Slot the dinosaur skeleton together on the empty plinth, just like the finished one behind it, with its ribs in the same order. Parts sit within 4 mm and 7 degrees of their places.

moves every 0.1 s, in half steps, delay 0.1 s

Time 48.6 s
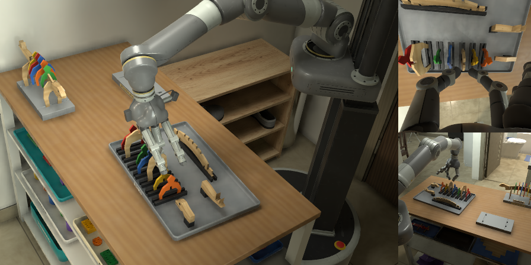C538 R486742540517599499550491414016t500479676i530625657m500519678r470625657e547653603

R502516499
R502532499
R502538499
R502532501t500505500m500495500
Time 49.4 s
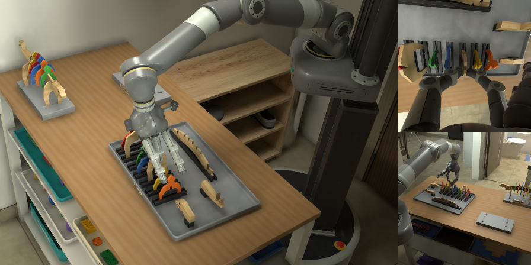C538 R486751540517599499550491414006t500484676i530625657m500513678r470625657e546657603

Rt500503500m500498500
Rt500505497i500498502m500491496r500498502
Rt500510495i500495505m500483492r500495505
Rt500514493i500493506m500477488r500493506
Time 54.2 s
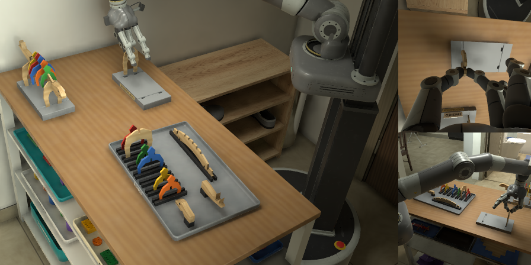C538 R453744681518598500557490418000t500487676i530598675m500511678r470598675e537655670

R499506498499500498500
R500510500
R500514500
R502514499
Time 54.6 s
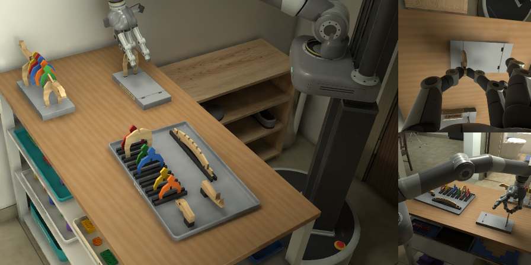C538 R453746680519598500557489418000t500487676i530598675m500511678r470598675e536657670

R500514500
R500514500
R500512500
R500508500
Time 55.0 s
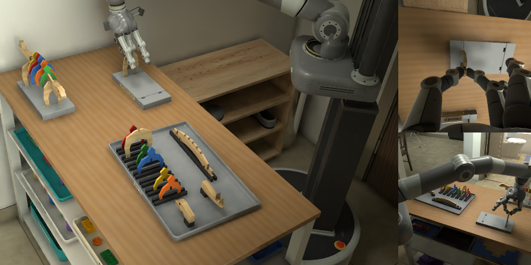C538 R453749680519598500557489418000t500487676i530598675m500511678r470598675e536658670

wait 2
Rt500507497m500488495
R502500499t500499500m500499500
Rt500498500m500501500
Rt500497500m500502500
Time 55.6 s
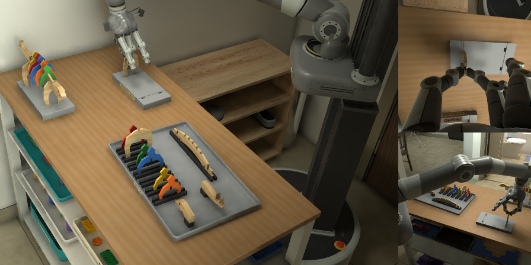C538 R453749680519598500557489418001t500487676i530598675m500511678r470598675e536658670

Rt500497500m500503500
R500496500t500494500i500507496m500506500r500507496
R500478500i500515491r500515491
R499456498i500520487r500520487
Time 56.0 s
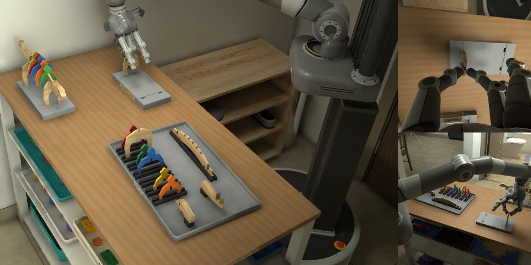C538 R453749680519598500557489418011t500482676i530601674m500516678r470601674e536658670

R503434489i500518487r500518487
R506424473500502500500
R512440444499502502500i500507494r500507494
R518464415499502502500
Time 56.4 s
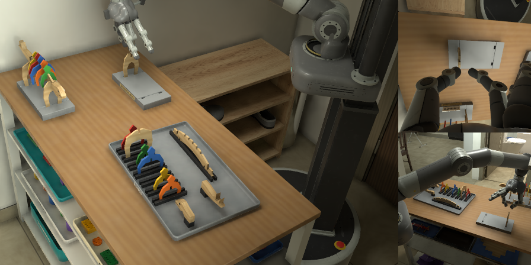C538 R454734676518598499556489418016t500479676i530621660m500519678r470621660e538651668

R522484395499502502500i500503498r500503498
R525496388499502502500
R525500384497502503500
R523500384497502505500
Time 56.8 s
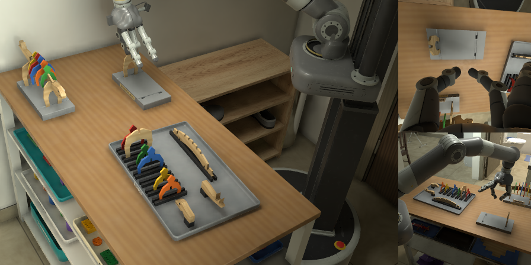C538 R459732653515599498555490417016t500479676i530624658m500519678r470624658e543638661

R524500386497502505500i500502498r500502498
R525500384497502503500i500502498r500502498
R525502384497504503500
R523502384497504503500
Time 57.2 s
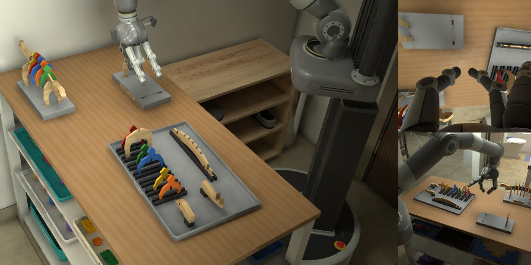C538 R464732627512599496554490416016t500479676i530623659m500519678r470623659e546631652

R526502386497502505500r500503497
R526502386497502505500i500503497
R525502384497502505500
R523504384497502503500
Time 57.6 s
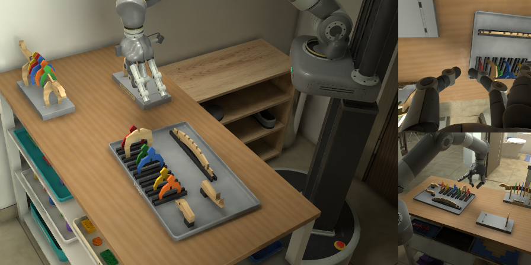C538 R470732601508599495552491415016t500479676i530623659m500519678r470623659e549628642

R523504389497502503500
R522506395497502505500
R520522415
R513536440497500503500
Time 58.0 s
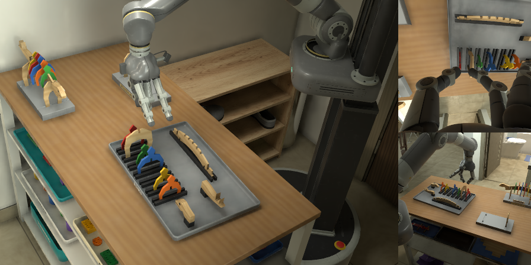C538 R475734577506600493551491414016t500479676i530622659m500519678r470623659e550629631

R505538469
R501526489
R501516498
R502508499
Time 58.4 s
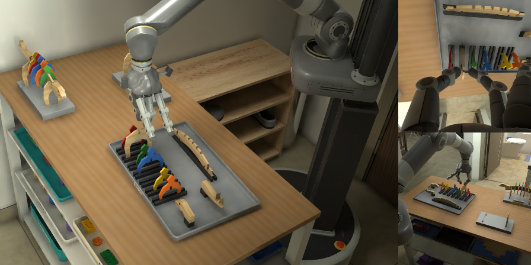C538 R476741571505600492551491414016t500479676i530622659m500519678r470623659e548633627

hold
R501500502
hold
hold
R500518500
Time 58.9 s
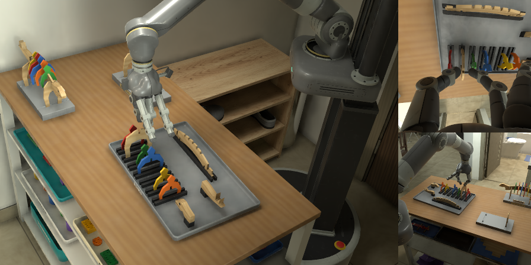C538 R476742571505600492551491415016t500479676i530622659m500519678r470623659e548633627

R500536500
R500540500
R500532500t500504500i500502498m500495500r500502498
R500520500t500505500m500494500
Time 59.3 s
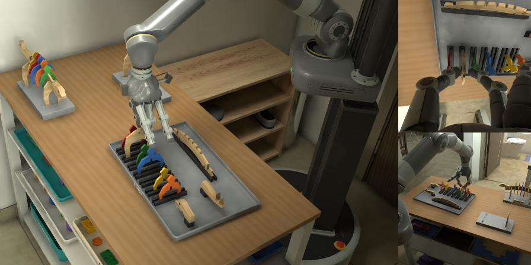C538 R476748571505600492551491415016t500479676i530622659m500519678r470623659e546636626

R500510500t500505500m500494500
Rt500505500i500503497m500494500
Rt500505500m500494500
Rt500505500m500494499
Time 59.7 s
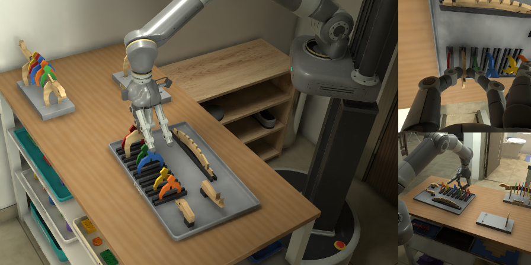C538 R476751571505600492551491415005t500484676i530621660m500512679r470622660e546638626

Rt500503499i500503497m500494497
Rt500508496i500500499m500486493r500499500
Rt500513494i500496503m500479489r500496504
Rt500513493i500494505m500478489r500493506
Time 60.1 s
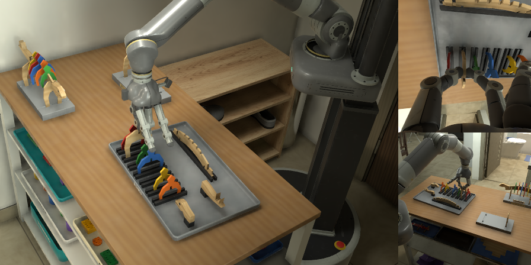C538 R476751571505600492551491415001t500486676i530620661m500511678r470621661e546637626

Rt500514494i500494504m500477489r500493505
R501496502i500496503r500493505
R501478502i500496502r500493505
R500454500i500495503r500493504
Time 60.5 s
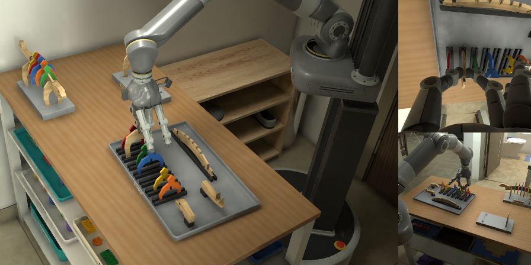C538 R476751571505600492551491415000t500487675i530611668m500510678r470612667e546637626

R500424500
R501404504i500494504m500478489r500497502
R501404516i500494503r500495503
R503418537
